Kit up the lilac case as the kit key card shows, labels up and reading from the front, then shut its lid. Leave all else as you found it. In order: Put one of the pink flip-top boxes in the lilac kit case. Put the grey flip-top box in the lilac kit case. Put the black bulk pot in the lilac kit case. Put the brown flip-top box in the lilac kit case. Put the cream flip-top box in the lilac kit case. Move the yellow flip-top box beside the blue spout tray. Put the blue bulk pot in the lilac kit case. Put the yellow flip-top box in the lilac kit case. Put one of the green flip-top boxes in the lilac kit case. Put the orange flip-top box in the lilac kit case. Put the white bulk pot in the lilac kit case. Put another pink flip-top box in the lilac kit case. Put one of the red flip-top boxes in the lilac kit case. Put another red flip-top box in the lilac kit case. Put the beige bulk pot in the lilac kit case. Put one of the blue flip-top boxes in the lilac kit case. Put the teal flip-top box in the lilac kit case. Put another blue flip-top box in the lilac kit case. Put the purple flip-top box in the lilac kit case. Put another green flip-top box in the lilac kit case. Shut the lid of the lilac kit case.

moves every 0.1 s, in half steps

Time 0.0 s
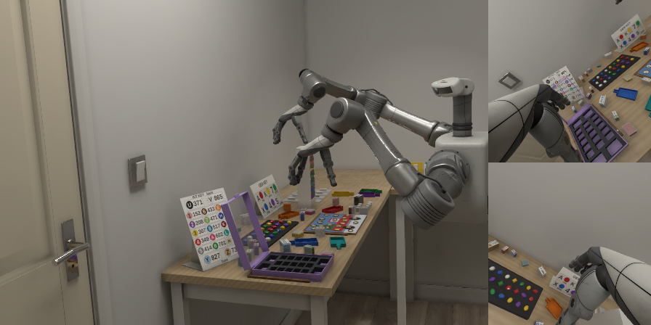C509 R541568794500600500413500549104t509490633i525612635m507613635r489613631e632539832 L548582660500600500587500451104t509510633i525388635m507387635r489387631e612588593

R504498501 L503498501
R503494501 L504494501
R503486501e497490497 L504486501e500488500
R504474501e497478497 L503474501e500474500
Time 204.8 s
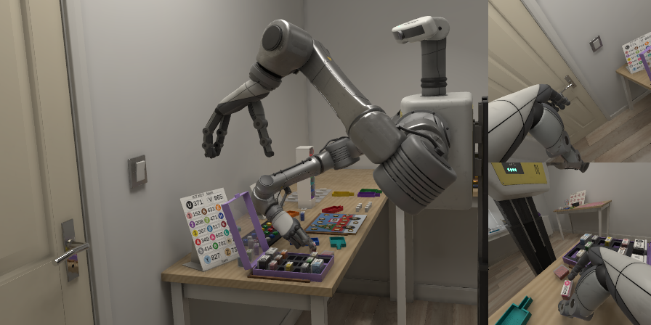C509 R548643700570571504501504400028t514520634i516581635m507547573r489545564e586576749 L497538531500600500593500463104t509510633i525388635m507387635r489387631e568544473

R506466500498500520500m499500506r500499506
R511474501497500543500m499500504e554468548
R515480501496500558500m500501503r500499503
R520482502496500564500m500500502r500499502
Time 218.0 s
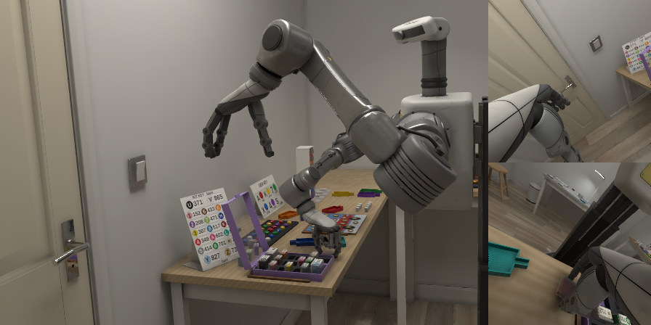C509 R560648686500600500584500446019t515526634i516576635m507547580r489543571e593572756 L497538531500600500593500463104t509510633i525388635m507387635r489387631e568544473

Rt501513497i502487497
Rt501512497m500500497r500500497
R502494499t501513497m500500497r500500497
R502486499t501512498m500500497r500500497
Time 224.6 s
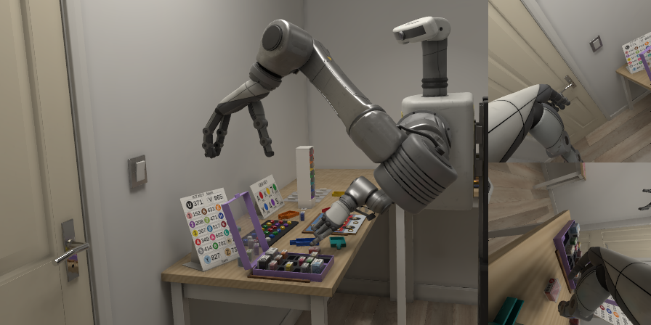C509 R552641698434571526460496408029t513519634i516582635m507547580r489544571e665592756 L497538531500600500593500463104t509510633i525388635m507387635r489387631e568544473

R505512503501498502500
R508522506501496502500
R508528504500496500500
R504526501
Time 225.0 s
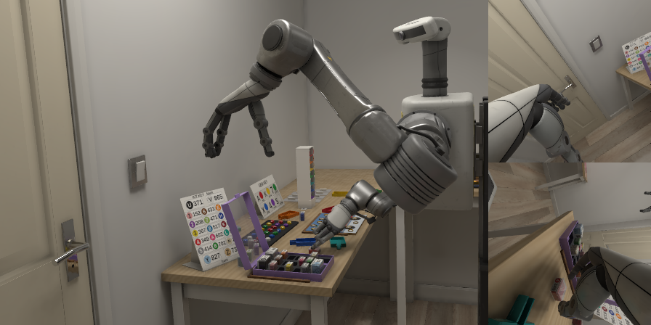C509 R553644699433570525462496408029t513519634i516582635m507547580r489544571e667592755 L497538531500600500593500462104t509510633i525388635m507387635r489387631e568544473

R503520501
R501514502
hold
R502500499
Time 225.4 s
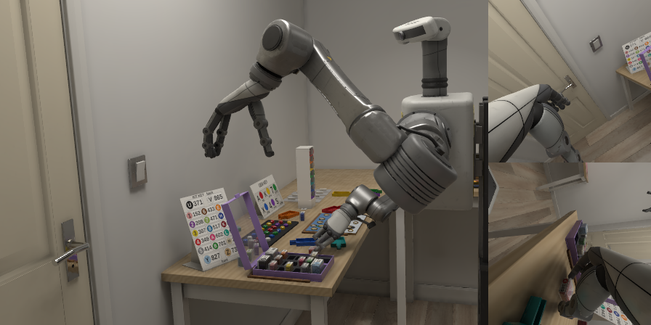C509 R553649699434571524462496407029t513519634i516582635m507547580r489544571e667594754 L497538531500600500593500463104t509510633i525388635m507387635r489387631e568544473

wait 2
Rt500501500i500499500
Rt501505500i500495500
Rt501508500i500492500
Rt501510500i500490500
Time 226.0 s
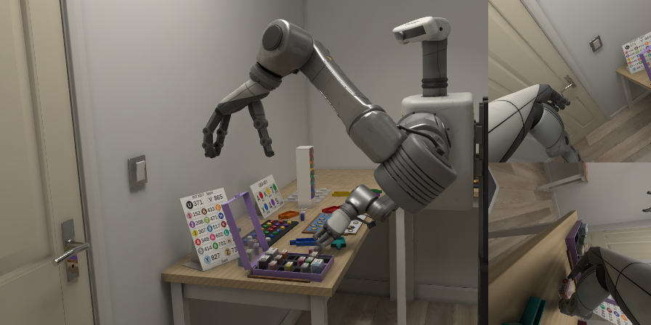C509 R553648699434571524462496407021t514525634i516577635m507547580r489544571e667594754 L497538531500600500593500463104t509510633i525388635m507387635r489387631e568544473

Rt500503500i501497500m500500499r500500499
Rt500507498i501493498m500500497r500500497
Rt501511497i502488497m500500496
Rt501511497i501489497r500500497
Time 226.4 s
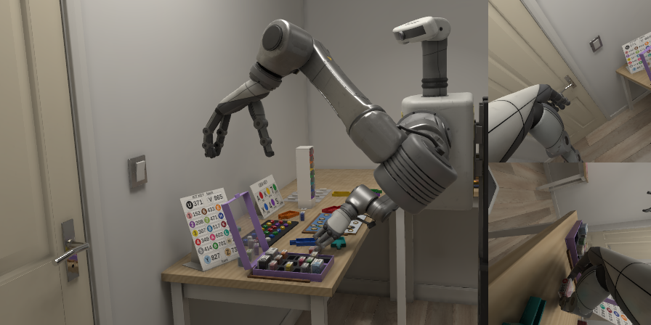C509 R553648699434571524462496407017t515527634i517574635m507547577r489544569e667594754 L497538531500600500593500463104t509510633i525388635m507387635r489387631e568544473

Rt501511498i501489498m500500497r500500497
R503490501t501511498m500500497r500500497
R503480501t500511498m500500497r500500497
R502470499t500511498m500500497r500501497
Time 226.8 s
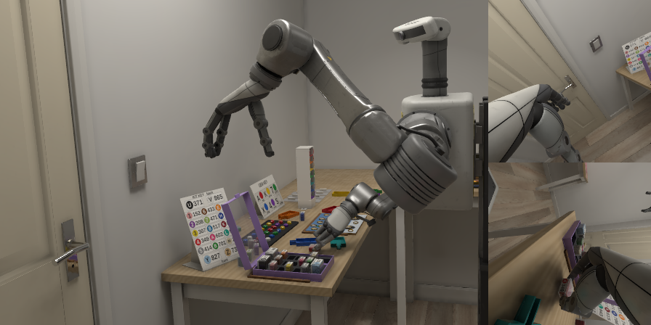C509 R553646699434571524462496407017t515528634i517574635m507547574r489544566e667593755 L497538531500600500593500463104t509510633i525388635m507387635r489387631e568544473

R502466499t500511497m500500497r500501497
R502476499t500511497m500500497r500501497
Rt500511497m500500497r500501497
Rt500511498m500500497
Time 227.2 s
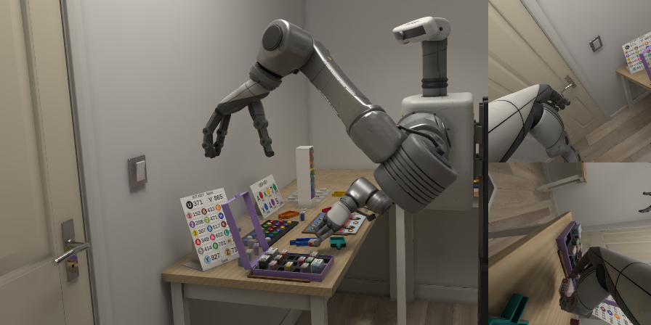C509 R553642699434571524462497407017t515528634i516574635m507547570r489545561e666590756 L497538531500600500593500463104t509510633i525388635m507387635r489387631e568544473

Rt500511498m500501498r500501499
Rt500511498m500501498r500501499
R503498501t501511497
R499494503496504495500t501511497
